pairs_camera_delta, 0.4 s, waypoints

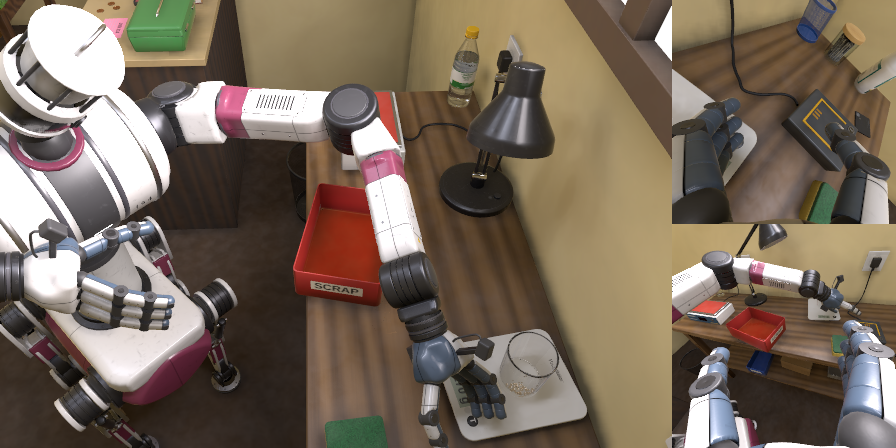R -249 60 710, 87 -2 50, 36 71 -60, 126, tips 0 -75 145, 23 74 147, 0 74 147, -23 74 147. L 192 301 786, 36 93 -2, -72 27 -64, 98, tips 0 59 145, 23 -57 147, 0 -57 147, -23 -57 146. Camera 881, 0 -66 -75

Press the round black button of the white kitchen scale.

R: position x=+0 y=+0 z=+0 | L: position x=+1 y=+0 z=+1 rotation rx=+0.0 ry=+0.0 rz=+0.0 grip=+1 thumb thumb_x=+0 thumb_y=+0 thumb_z=+0 index index_x=+0 index_y=-1 index_z=+0 middle middle_x=+0 middle_y=+0 middle_z=+0 ring ring_x=+0 ring_y=+0 ring_z=+1
